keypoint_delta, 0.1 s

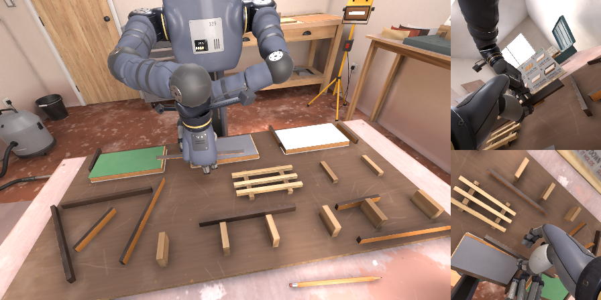R -65 344 421, -7 69 72, 3 72 -69, 34, tips 15 22 124, 23 71 125, 6 71 125, -10 40 66, -22 39 60. L -130 369 457, 10 71 -70, -10 71 70, 13, tips 16 -32 124, 25 -60 125, 7 -60 125, -10 -43 56, -22 -41 51. Base. Camera 482, -4 63 78, 100 6 0

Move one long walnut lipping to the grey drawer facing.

R500505504499497504499503498t500500500i500499500m500500500r500500499l500500500 L500500500502491491499509509t503471488i497514495m499514493r500500500l500500500 B500500500
